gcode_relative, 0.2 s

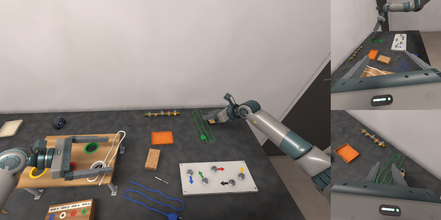R 732 -283 144, 58 40 -71, 57 -82 0, 43. L 451 206 246, 29 -87 -41, -95 -31 0, 128. Base. Head -3 43. Camera 137 -4 760, 73 -4 -68, -5 -100 0

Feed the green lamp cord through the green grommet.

T1 G91 G1 X27.9 Y-5.2 Z-15.1 A0.6 B-1.4 C-7.4 S42.9
T2 G91 G1 X0.0 Y0.3 Z0.0
